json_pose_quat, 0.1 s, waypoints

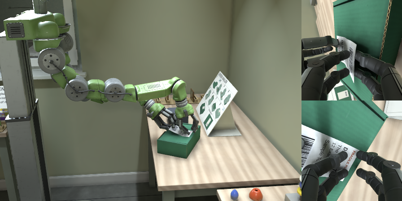R 721 -164 875, 29 -1 -96, 96 -2 29, 14, tips 18 -14 146, 18 16 147, -18 16 147, -18 -15 146. L 637 -120 886, 65 -43 -63, -52 35 -78, 4, tips 18 9 147, 18 -11 147, -18 -11 146, -18 10 147. Base. Camera 265 -1640 1599, 16 93 -34, 98 -17 -2
{"right": {"position": [0.721, -0.164, 0.875], "rotation": [0.108, 0.708, 0.690, 0.102], "gripper": 0.014, "thumb": [0.018, -0.014, 0.146], "index": [0.018, 0.016, 0.147], "middle": [-0.018, 0.016, 0.147], "ring": [-0.018, -0.015, 0.146]}, "left": {"position": [0.637, -0.120, 0.886], "rotation": [0.204, -0.425, 0.796, -0.381], "gripper": 0.004, "thumb": [0.018, 0.009, 0.147], "index": [0.018, -0.011, 0.147], "middle": [-0.018, -0.011, 0.146], "ring": [-0.018, 0.010, 0.147]}, "base": [0.000, 0.000, 0.000]}

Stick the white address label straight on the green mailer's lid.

{"right": {"position": [0.720, -0.165, 0.866], "rotation": [0.107, 0.709, 0.690, 0.100], "gripper": 0.020, "thumb": [0.019, -0.021, 0.149], "ring": [-0.018, -0.019, 0.148]}, "left": {"position": [0.637, -0.120, 0.885], "rotation": [0.202, -0.426, 0.796, -0.380], "gripper": 0.019, "thumb": [0.019, 0.019, 0.145], "index": [0.018, -0.016, 0.146], "middle": [-0.018, -0.015, 0.146], "ring": [-0.018, 0.019, 0.146]}}
